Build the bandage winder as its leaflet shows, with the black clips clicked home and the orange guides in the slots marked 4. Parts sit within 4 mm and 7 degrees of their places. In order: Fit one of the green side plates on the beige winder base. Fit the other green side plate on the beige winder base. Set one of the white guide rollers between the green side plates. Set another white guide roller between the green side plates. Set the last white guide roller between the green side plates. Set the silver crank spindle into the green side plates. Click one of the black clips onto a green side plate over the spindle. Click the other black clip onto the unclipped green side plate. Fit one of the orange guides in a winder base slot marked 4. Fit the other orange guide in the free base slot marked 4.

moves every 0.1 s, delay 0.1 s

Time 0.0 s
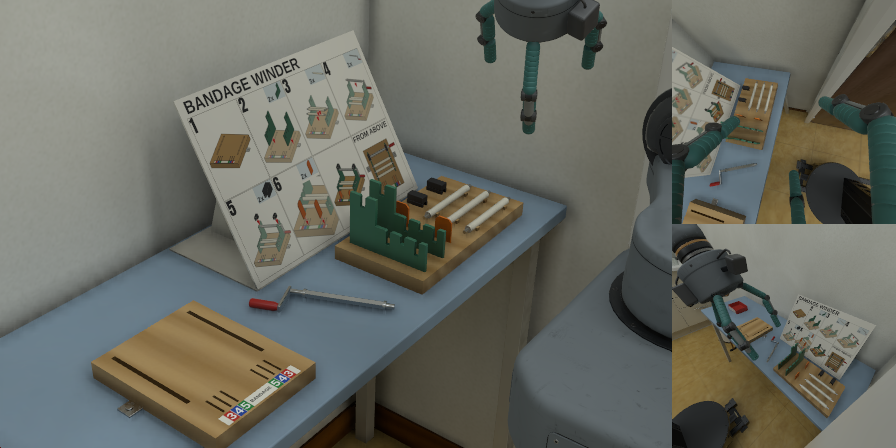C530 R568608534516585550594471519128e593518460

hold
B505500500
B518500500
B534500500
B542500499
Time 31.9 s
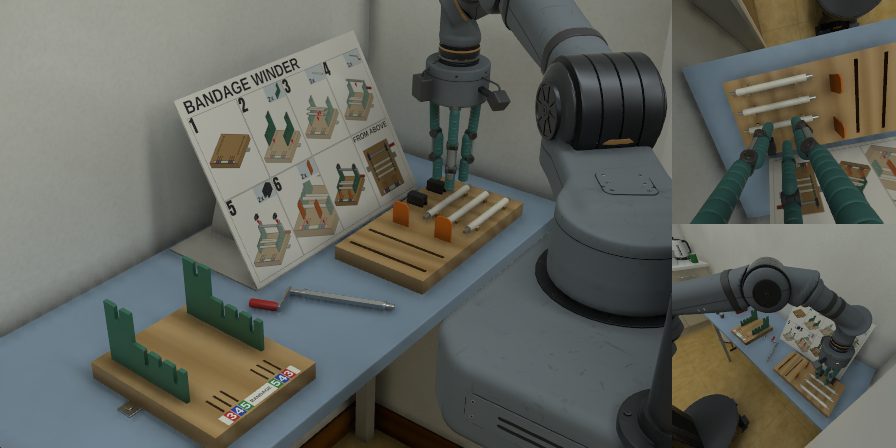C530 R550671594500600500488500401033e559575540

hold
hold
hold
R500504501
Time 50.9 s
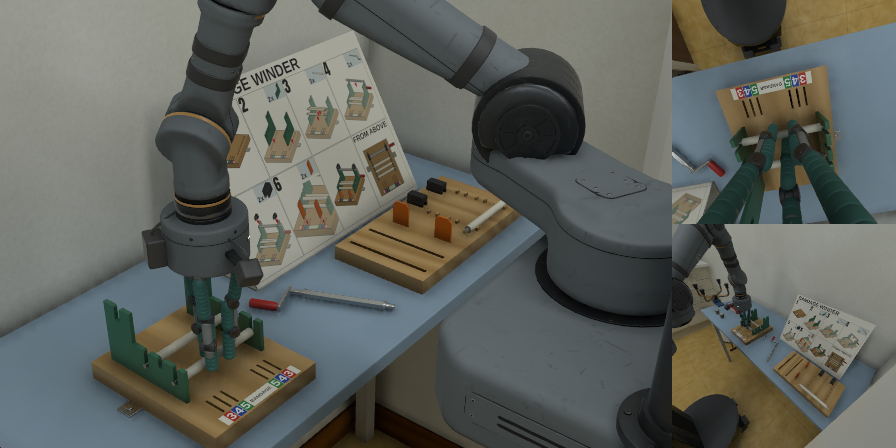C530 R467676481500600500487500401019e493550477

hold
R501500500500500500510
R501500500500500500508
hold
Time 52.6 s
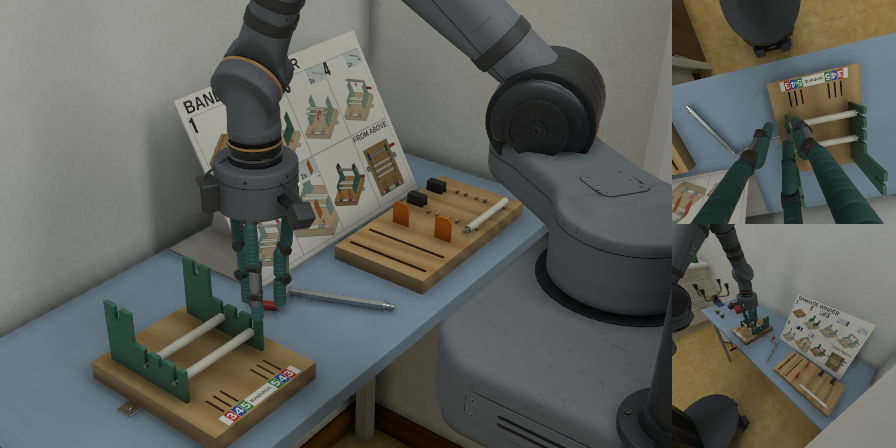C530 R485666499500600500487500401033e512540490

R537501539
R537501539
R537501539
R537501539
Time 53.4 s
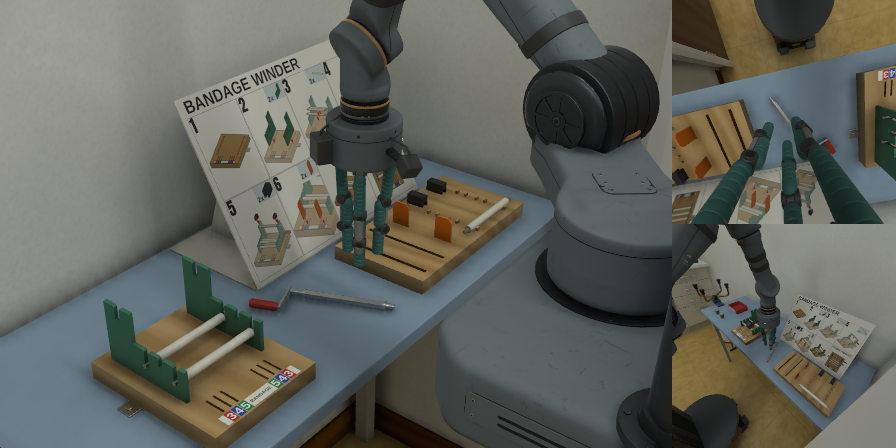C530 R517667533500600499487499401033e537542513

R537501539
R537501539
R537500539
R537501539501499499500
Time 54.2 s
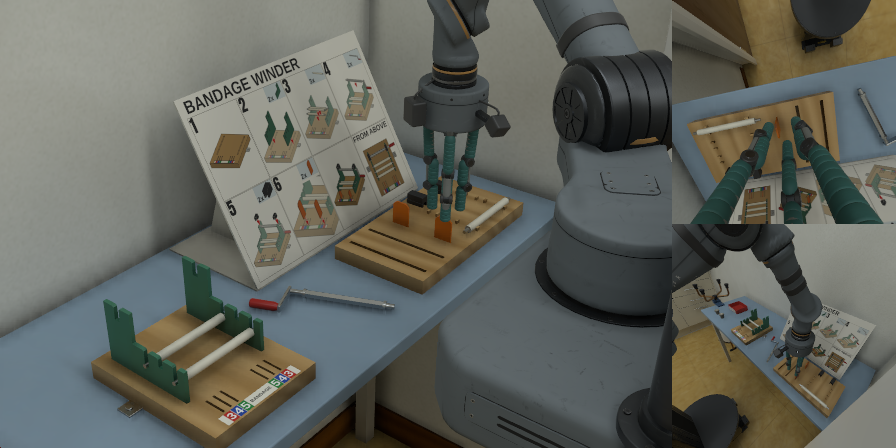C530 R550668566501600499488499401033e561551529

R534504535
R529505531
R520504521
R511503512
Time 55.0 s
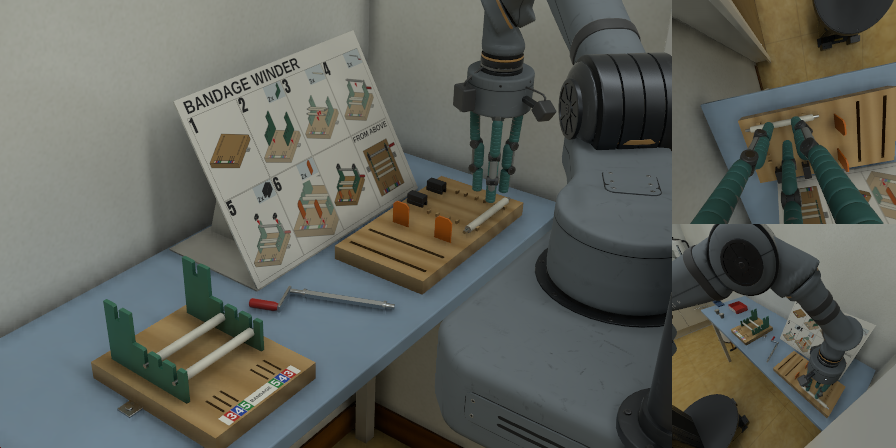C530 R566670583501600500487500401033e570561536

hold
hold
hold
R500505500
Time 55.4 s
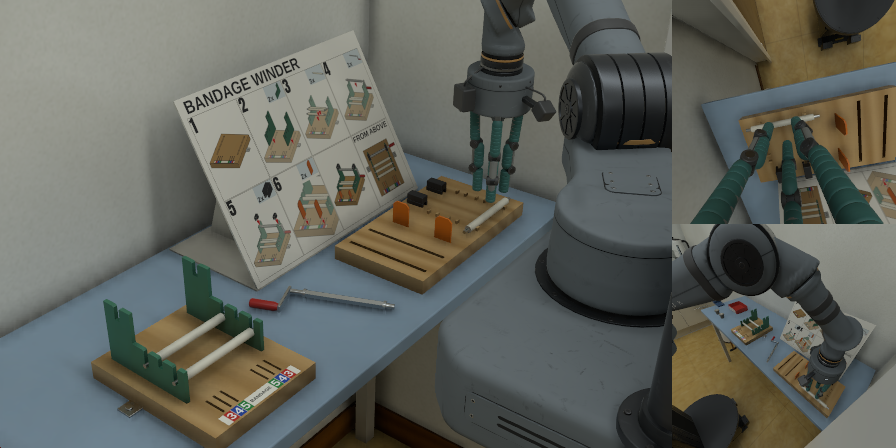C530 R566671583501600500487500401033e570561536

R500510500
R500516500
R501520500
R501518500
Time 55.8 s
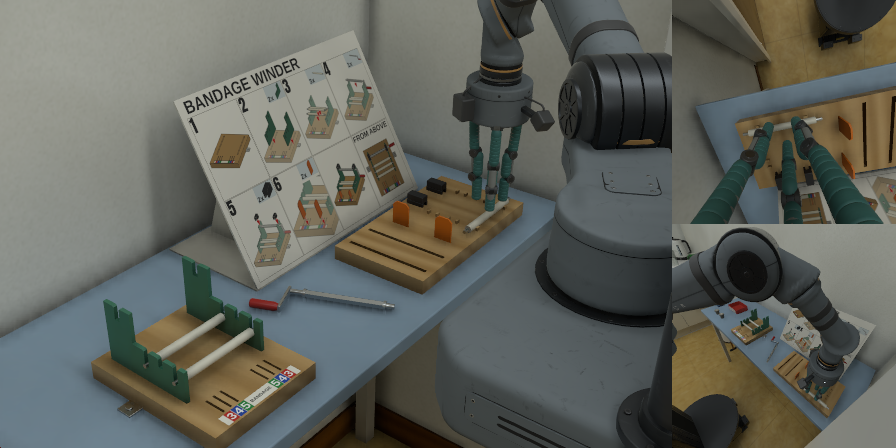C530 R566677582501600499487500401033e569565538

R500513500
R500510500
R500508500
hold
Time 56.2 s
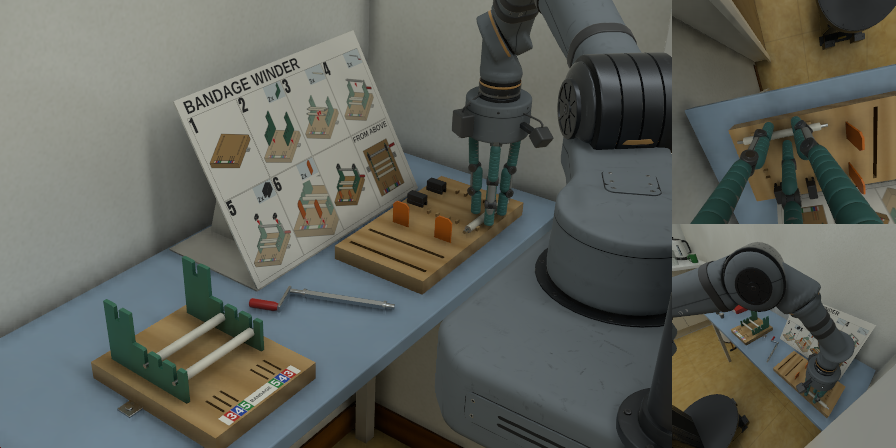C530 R566682583501600500488500401033e569569539

hold
hold
R500500500500500500467
hold
hold
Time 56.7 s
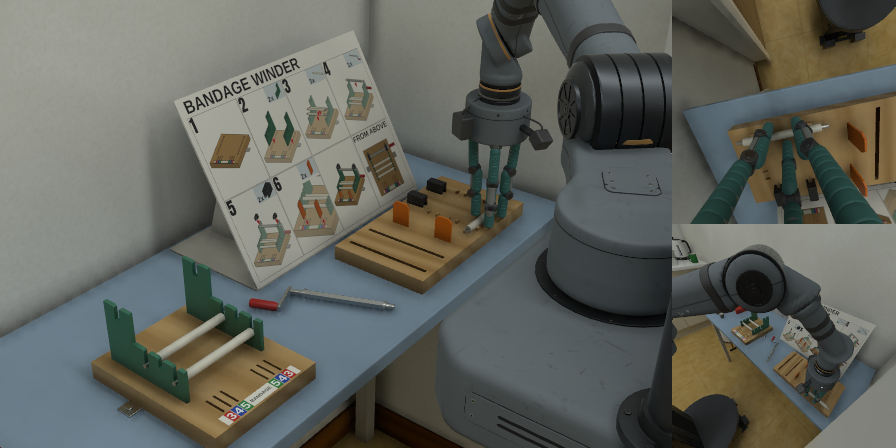C530 R566682583501600500487500401031e569569539

hold
hold
hold
hold
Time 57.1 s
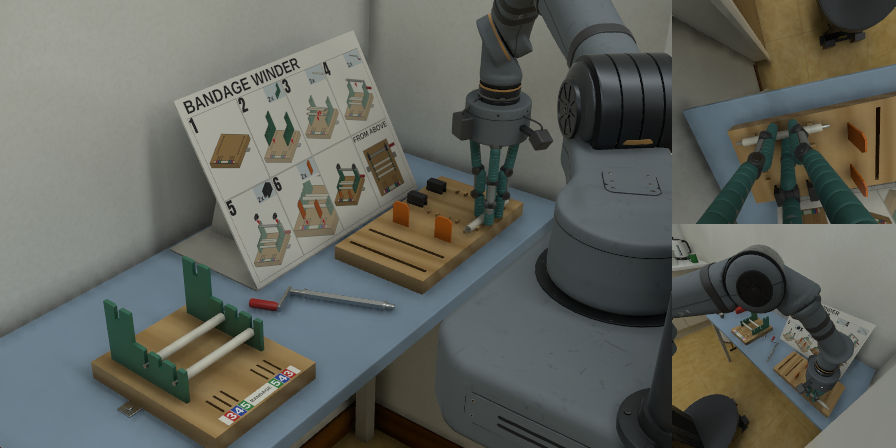C530 R566682583501600500488500401019e569569539

hold
hold
hold
hold
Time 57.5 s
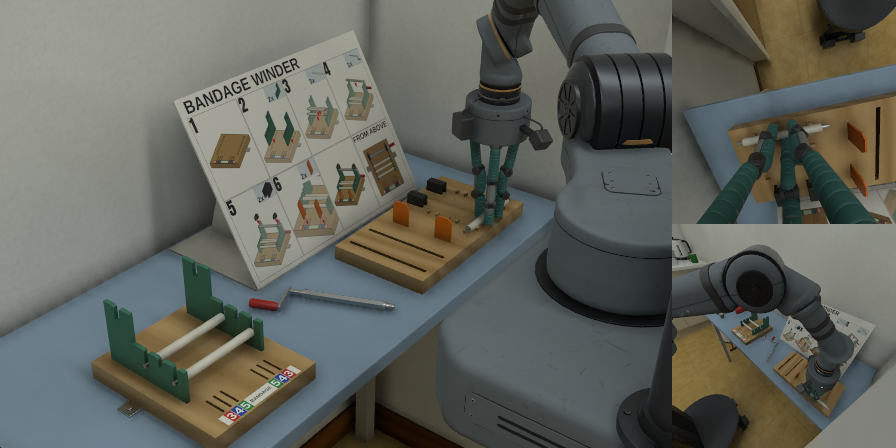C530 R566682583501600500488500401019e569569539

hold
R500495500
R499489499
R495480495
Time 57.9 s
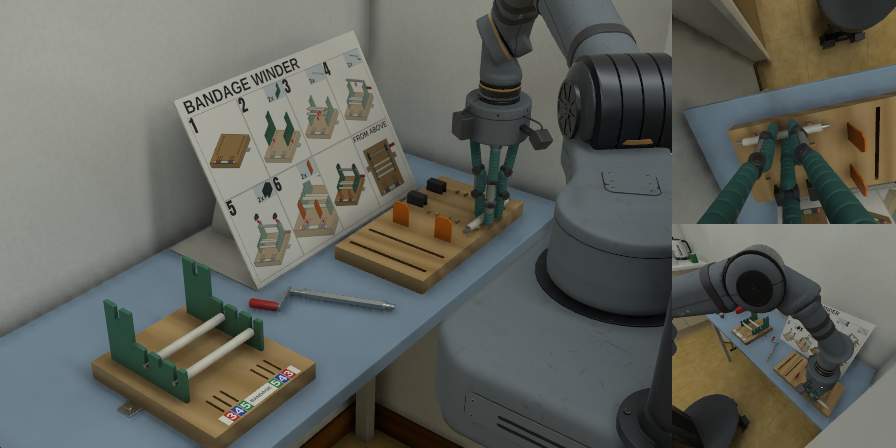C530 R566680583501600500487500401019e569567538

R490472490
R482467483
R474469476e488469480
R467477469
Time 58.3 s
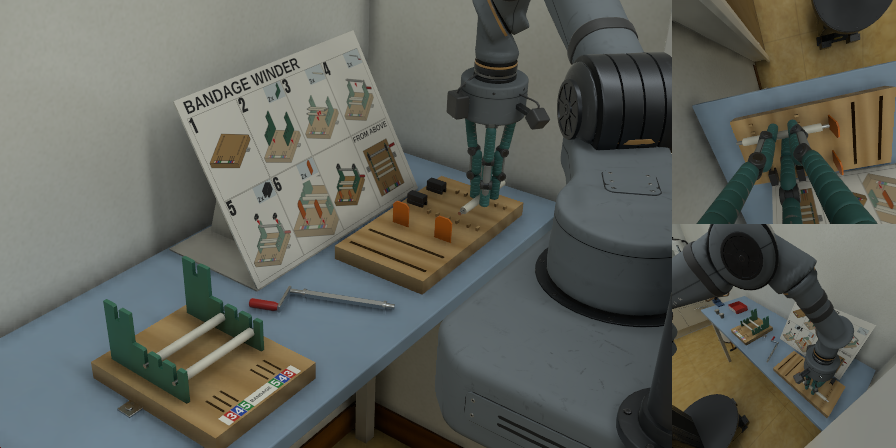C530 R560668577501600501487501401019e566554532

R464486464
R460494462
R460498462
R460499462
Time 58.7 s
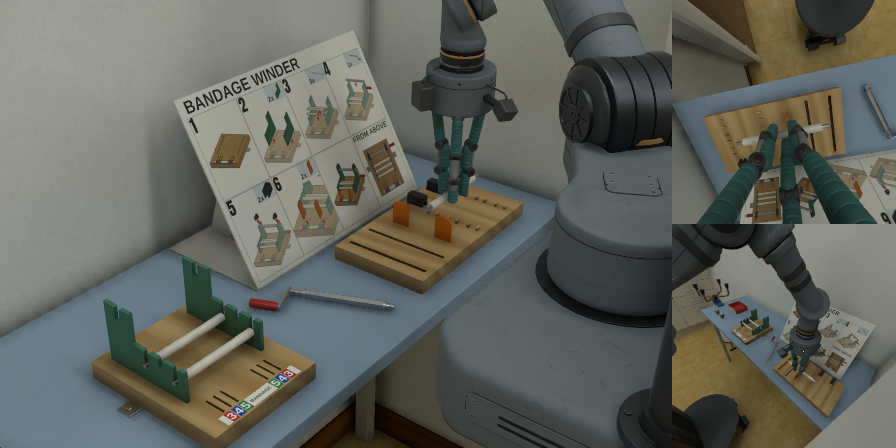C530 R542663560501600501488501401019e555545523

R461499462499501501500
R460500462
R460500463
R460500463
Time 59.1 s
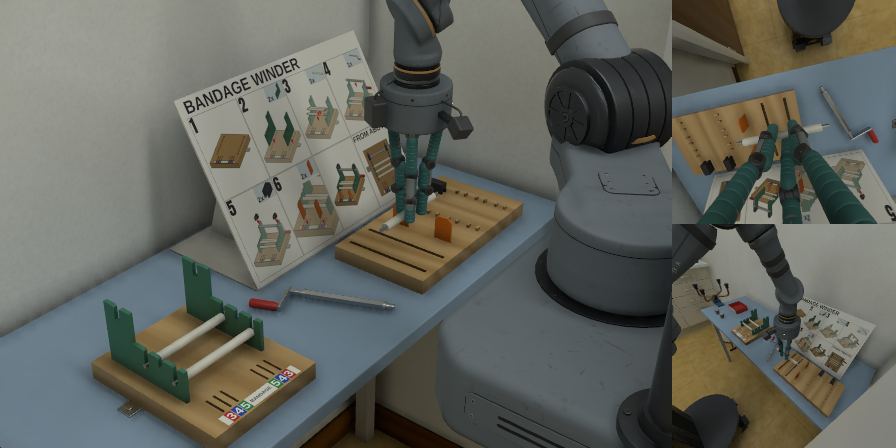C530 R527663546500600500487500401019e543541515

R461499462
R461499462
R461499462
R461500462
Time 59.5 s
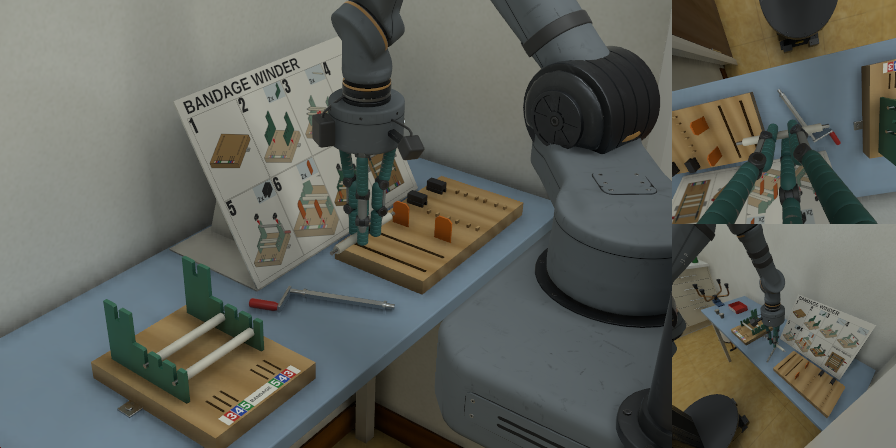C530 R510663530501600500487500401019e530539506

R460500462
R460500462
R461499462
R461499463
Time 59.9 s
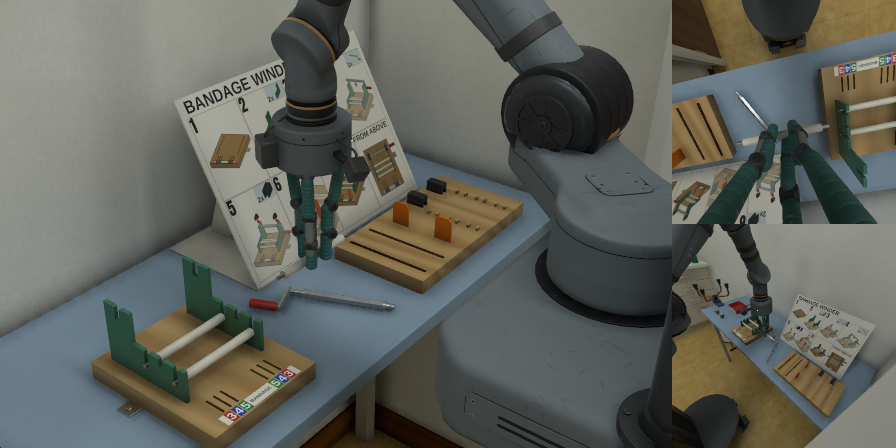C530 R493663514501600500487500401019e517538495

R460500463
R460501462e475506475
R461502462
R464503466
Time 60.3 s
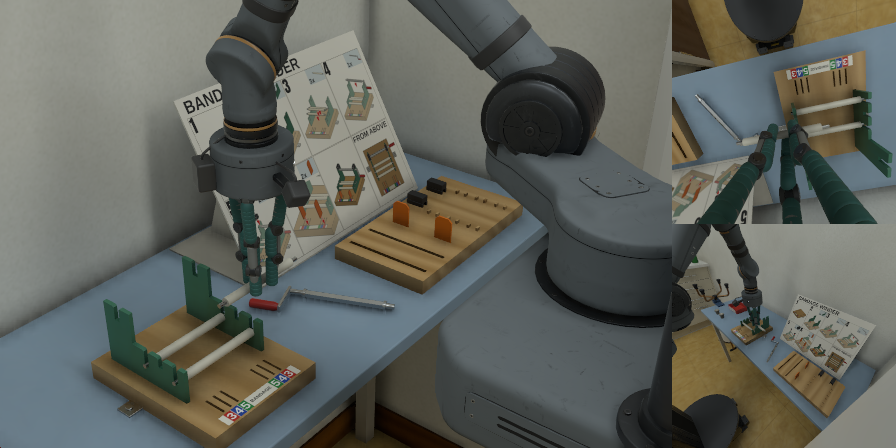C530 R475663498501600500487500401019e505541484

R469504470
R479504479
R488503489
R494502495
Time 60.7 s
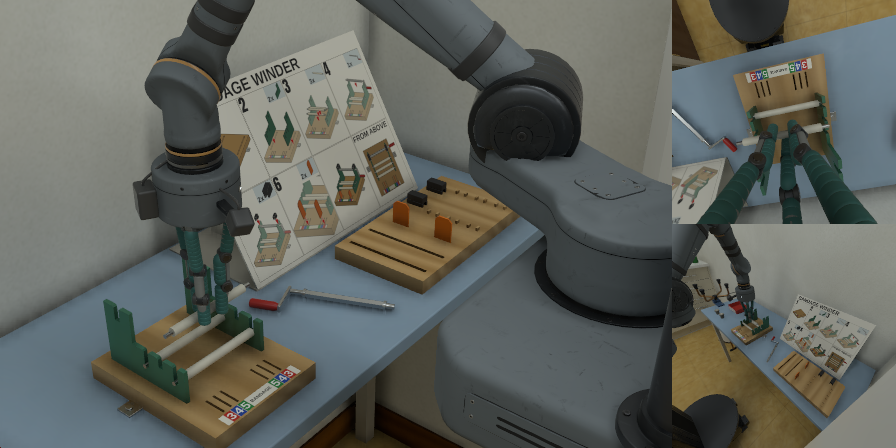C530 R464664486501600500487501401019e497543478

R497501497
hold
R499500500
hold
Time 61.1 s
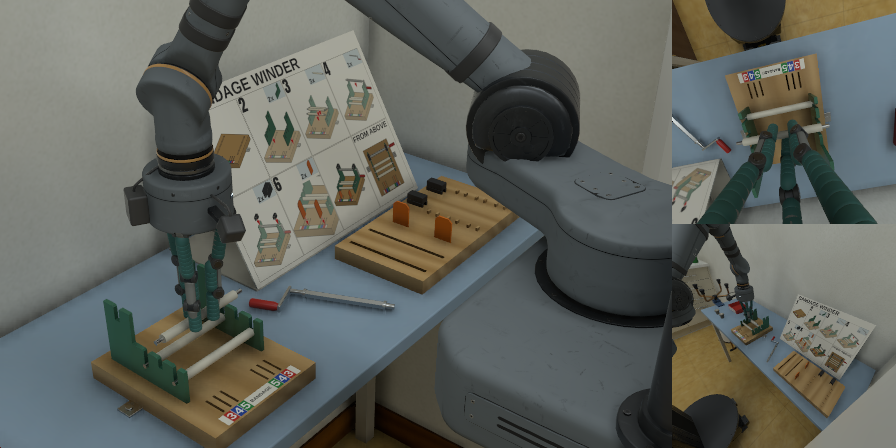C530 R463665485500600500487500401019e497544477

hold
hold
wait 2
R500505500
R500512500
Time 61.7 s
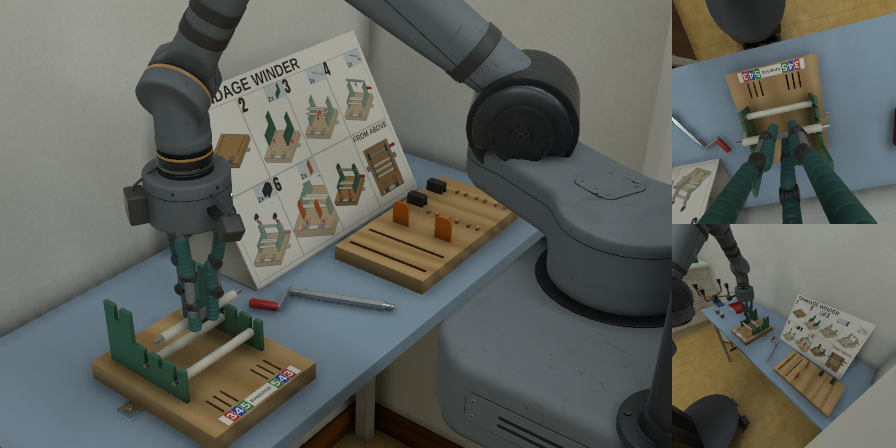C530 R462665486500600500487500401019e496544478

R500517500500501500500
R500518501
R500516501500500500500
R500512500
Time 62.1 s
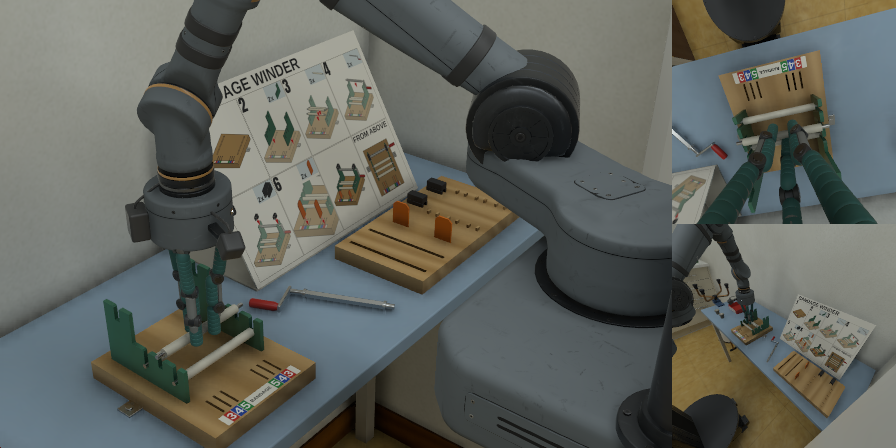C530 R463672486501600500486500401019e493549479

R500506500
hold
hold
R501501500500500500510
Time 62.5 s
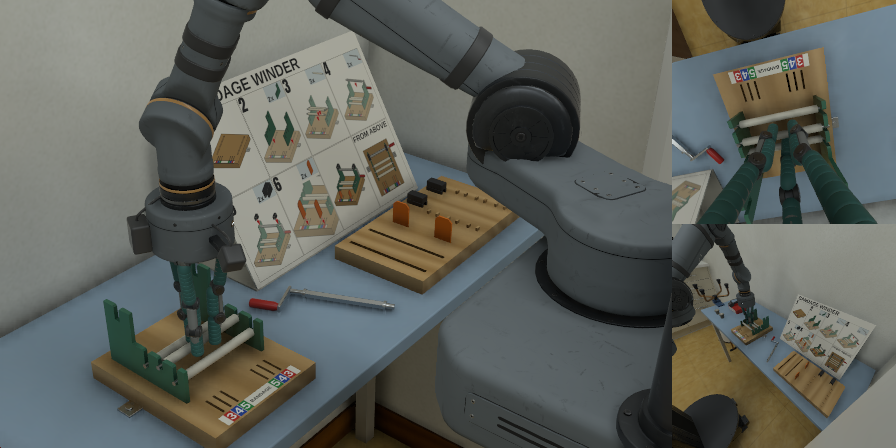C530 R463674486501600500486500401019e492550479

R500501500500500500508
hold
R500500500
hold
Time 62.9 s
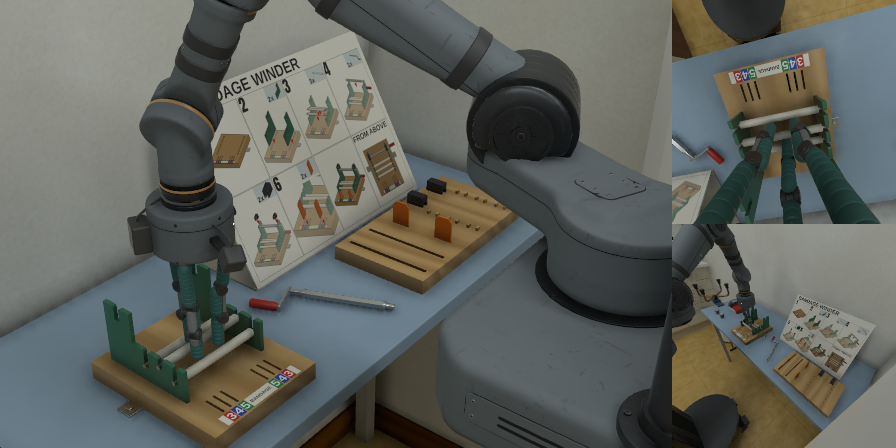C530 R463674486501600500486500401027e492550479

hold
hold
R499493500
R500486501500500500513
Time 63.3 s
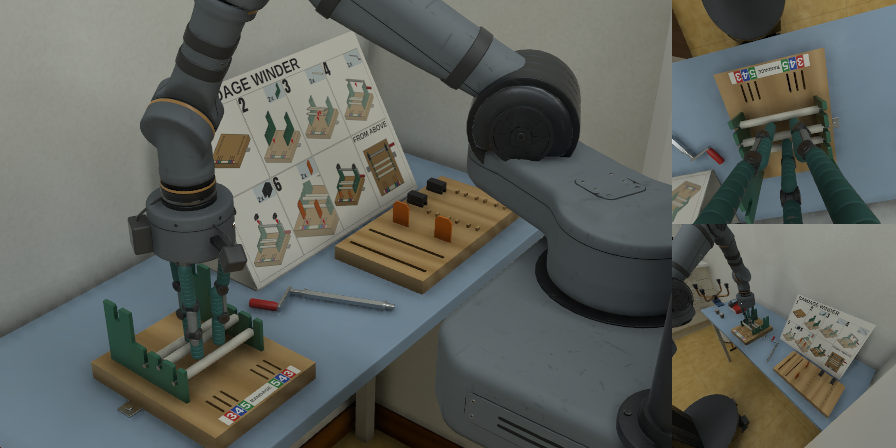C530 R463674486501600500486500401027e493549479

R504479504500498500500
R509477509500494500500
R516484518500489500500
R523495526500485499500
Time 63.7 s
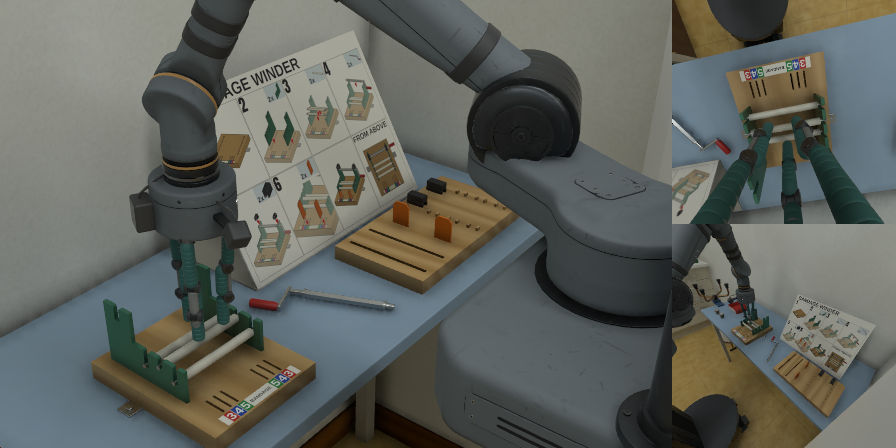C530 R465665488500600500492500400040e499543480

R528503532500482499500
R529507533500481500500
R530509533499481500500
R530510533500480500500
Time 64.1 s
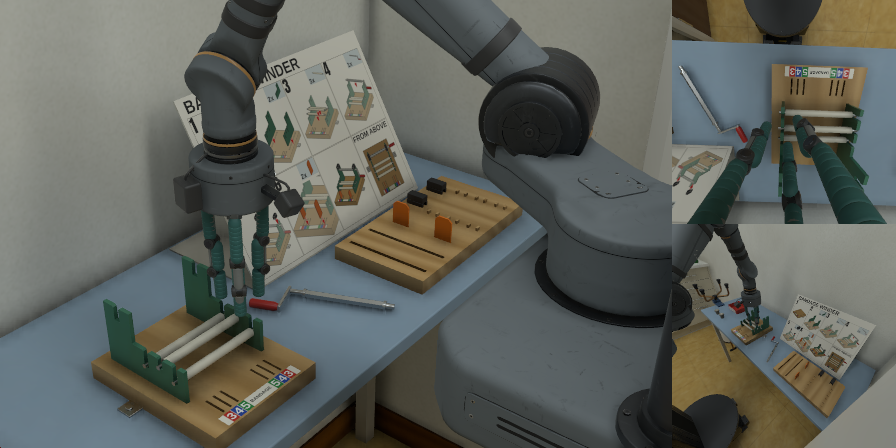C530 R479667503500600500522499403040e507544491

R530511534500480500500
R530511533500480500500
R530511533500481500500
R529511533500481500500
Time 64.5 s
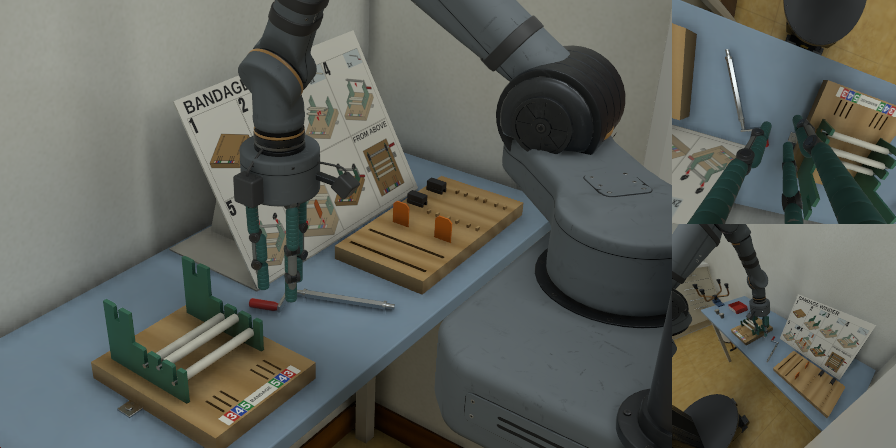C530 R492672518500600499550499413040e515547502

R527510531501482500500
R524509527501484500500
R518507519500488500500
R510504511500493500500
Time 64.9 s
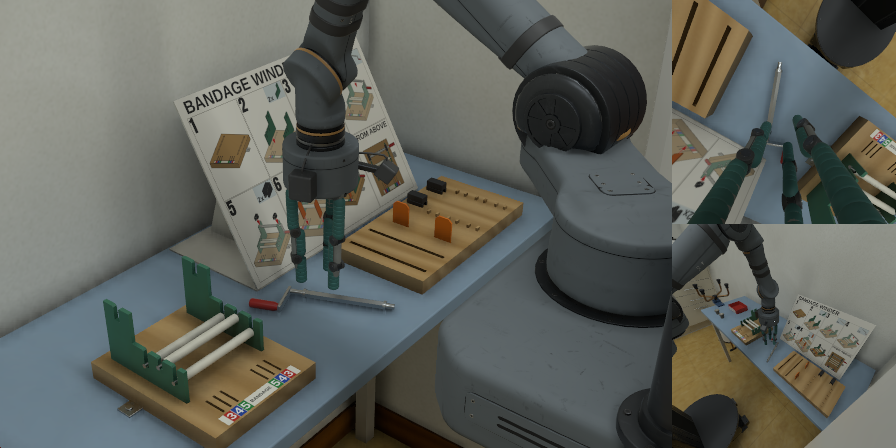C530 R501676528500600499567499426040e522550511

R504502505501497500500
R502501503501498500500
hold
hold
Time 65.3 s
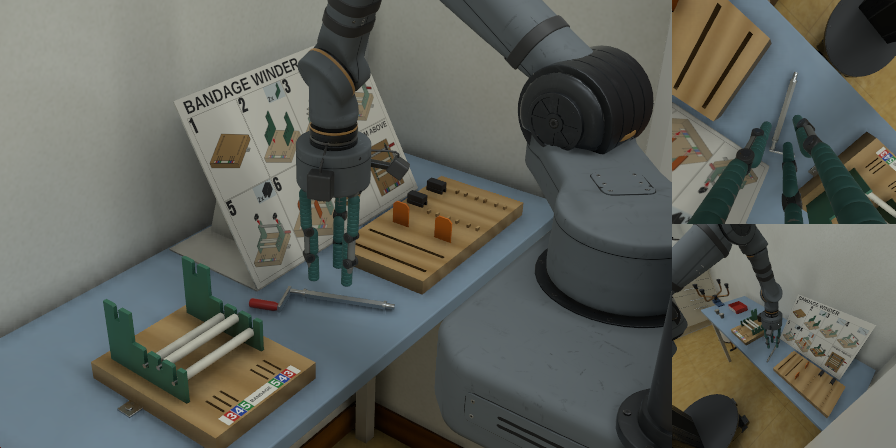C530 R503677530500600499571500430040e523551512

hold
hold
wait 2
R500504500
R500509500
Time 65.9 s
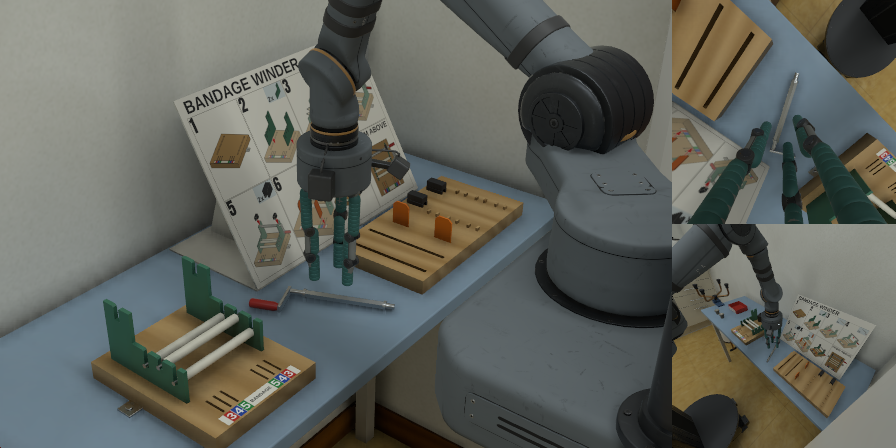C530 R503677530500600500571500430040e523551512

R500516500500500499500
R501520499
R500518499
R500513500
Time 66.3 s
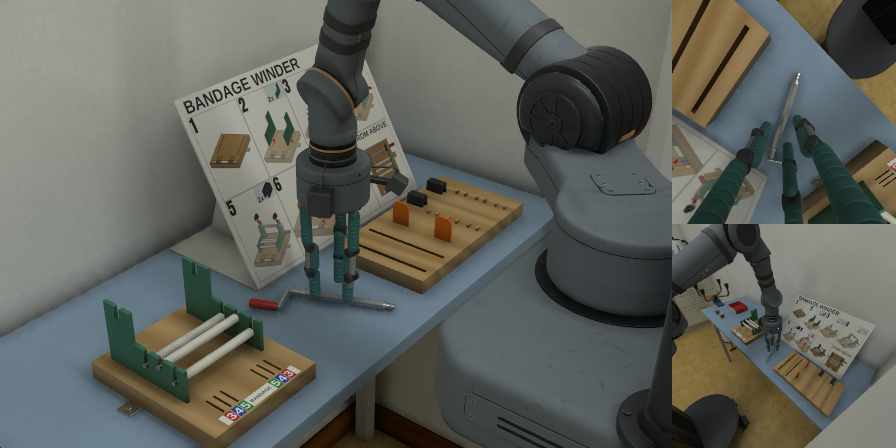C530 R503685530501600499571499430040e520557514

R500509500
R501507500
R500504500
hold
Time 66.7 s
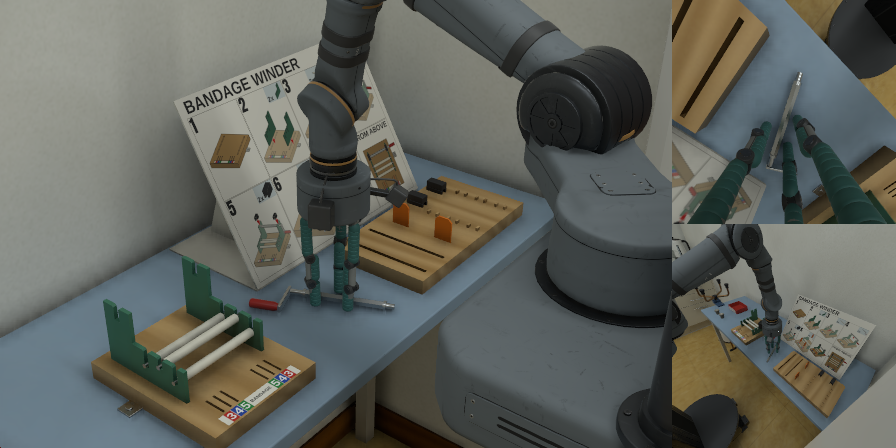C530 R504688530501600500571499430040e519559515

hold
R500500500500500500460
hold
hold
hold
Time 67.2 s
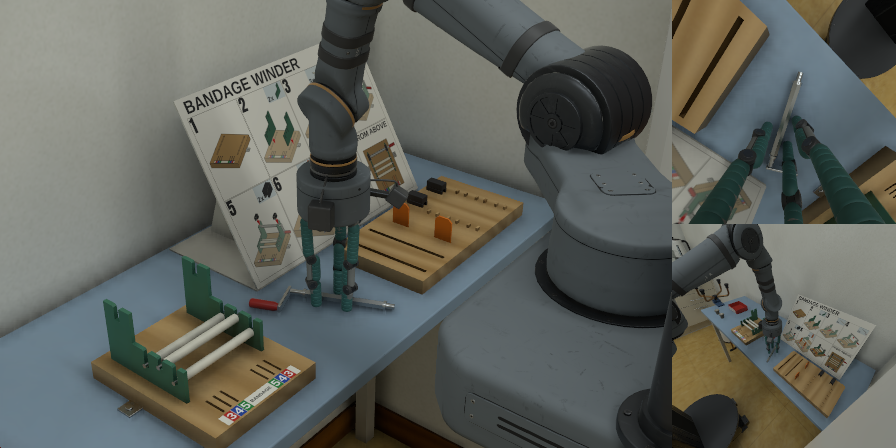C530 R503688530501600500571499430029e519559515

hold
hold
hold
hold
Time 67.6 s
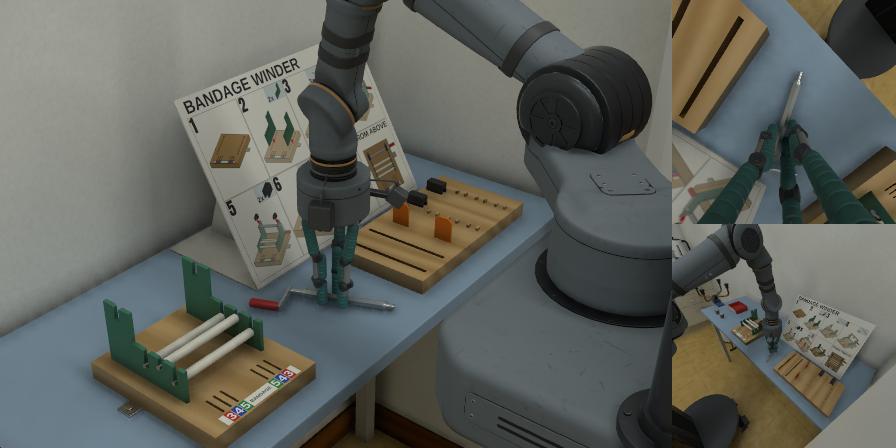C530 R503688530501600500571499430018e519559515

hold
hold
hold
hold
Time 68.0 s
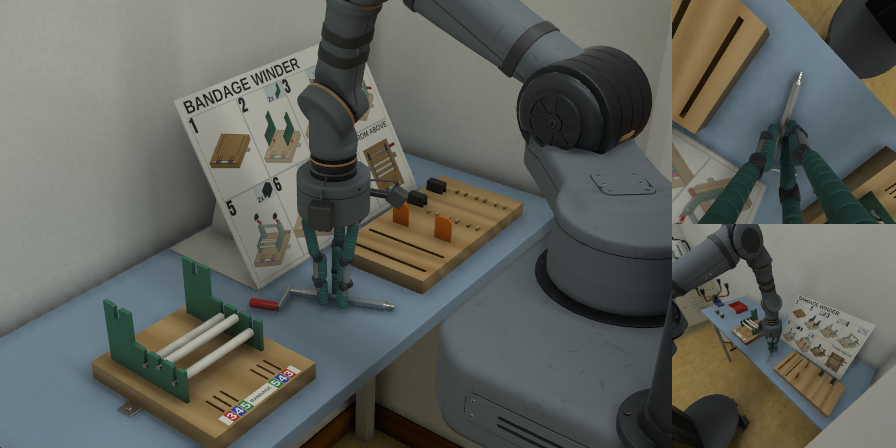C530 R503688530501600500571499430017e519559515

R500496500
R500492499
R498487498500503500500
R495484498500507500500
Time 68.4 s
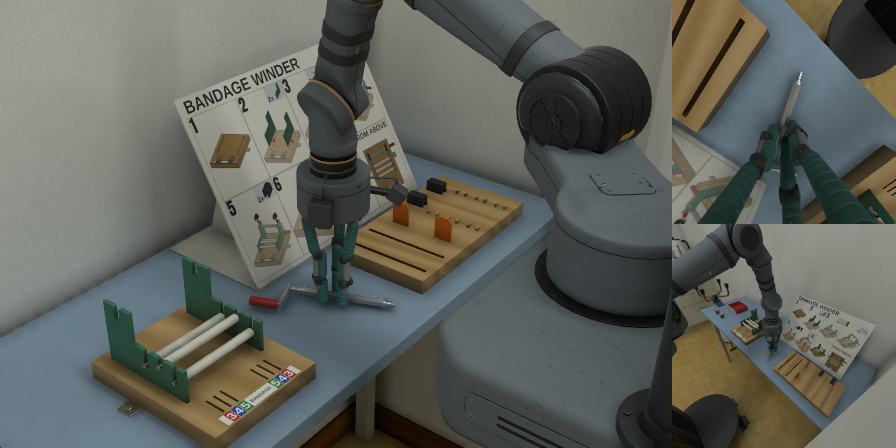C530 R504686530501600500571499429017e520557514

R492481496500513500500
R490480495500517500500
R488479494500519500500
R487479493500519500500
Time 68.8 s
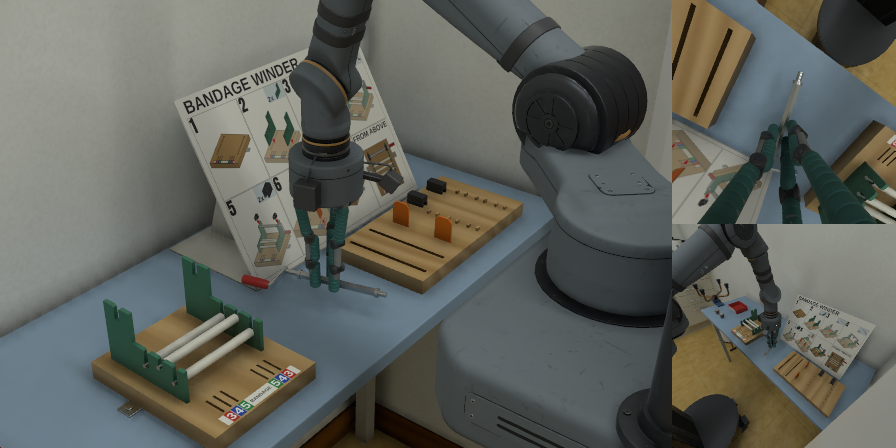C530 R499676528501600500552499414017e519550510

R486480493500519500500
R485482492500519500500e498491488
R483484491500519500500
R482486490500519500500
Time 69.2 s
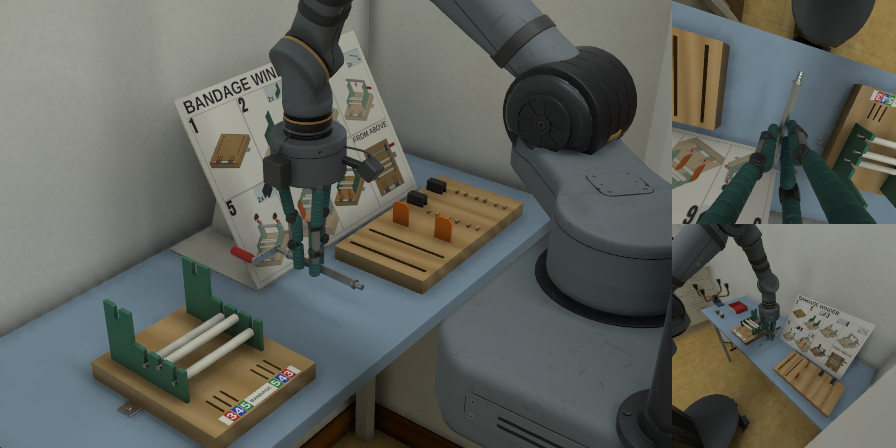C530 R494669525501600500529500404017e518546504

R480488490500520500500
R479489490500520500500
R479489489500519500500
R479489489500519501500
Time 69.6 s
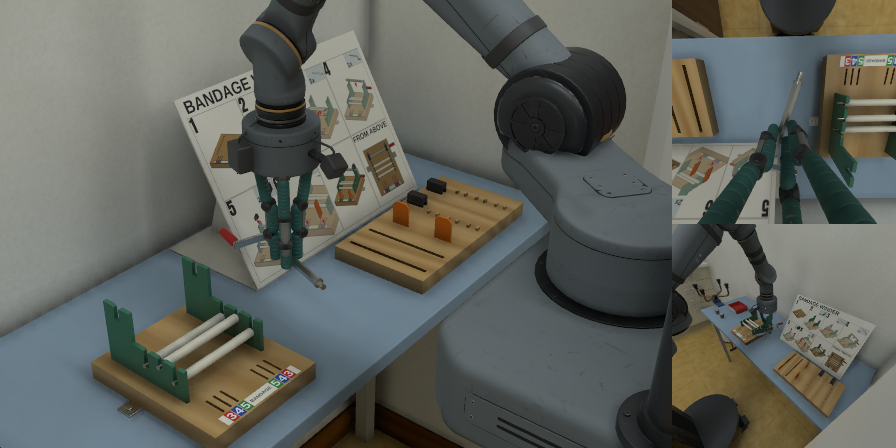C530 R485664521501600500499500400017e513544500

R479489489500519501500
R479489489500519500500
R479489489500519500500
R480489489500519500500
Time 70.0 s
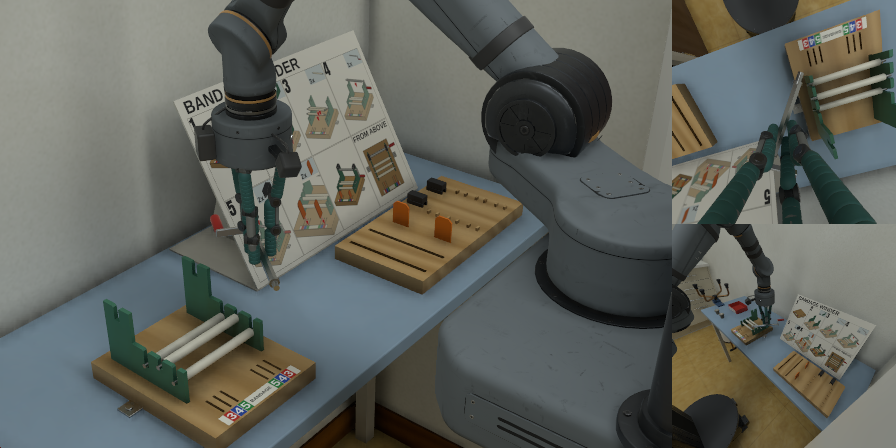C530 R476659516501600499471500404017e509542495

R480489489500519500500
R479489489500520500500
R479490489500520501500
R479490489501519501500
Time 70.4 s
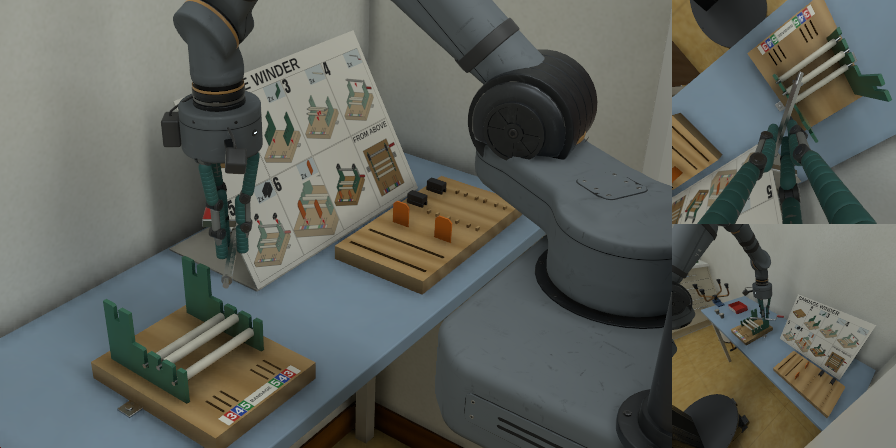C530 R466654511501600499441500419017e505542491

R479492489501519500500
R479494489500519500500
R479499490500519500500
R480502491500519501500
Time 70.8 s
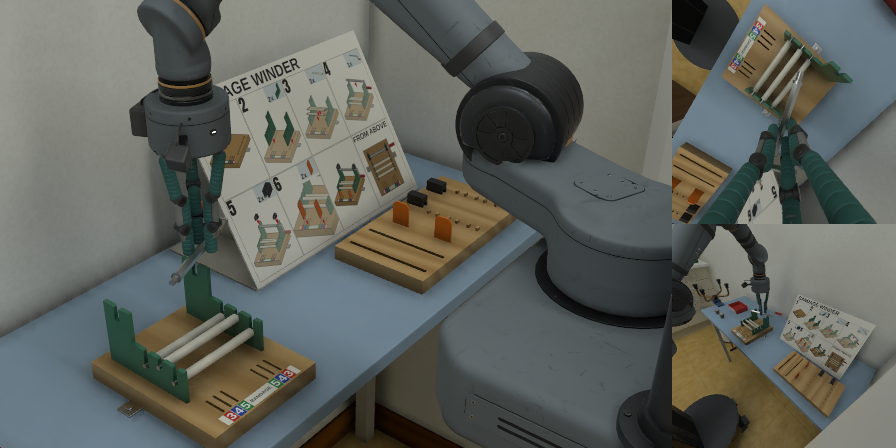C530 R458652507501600499423500437017e499543487

R482506490500518501500
R484507491500516500500
R489505494501511500500
R494503497501506501500
